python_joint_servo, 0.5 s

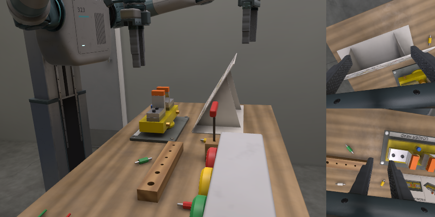R joints 102 36 -89 134 -78 89 87, 420 -124 285, 1 0 -100, -19 98 0, 32. L joints 103 31 -92 76 100 -97 46, 706 218 339, 0 0 -100, 0 -100 0, 128. Torso joints 772. Base. Camera 915 -899 387, -45 85 -27, 89 46 -4
right.servo_j([1.782, 0.623, -1.553, 2.341, -1.367, 1.552, 1.525])
right.gripper.move(0.032)
left.servo_j([1.797, 0.543, -1.604, 1.329, 1.737, -1.698, 0.794])
left.gripper.move(0.128)
torso.move(0.772)
base.move(0.000, 0.000, 0.000)

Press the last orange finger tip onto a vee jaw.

finish()
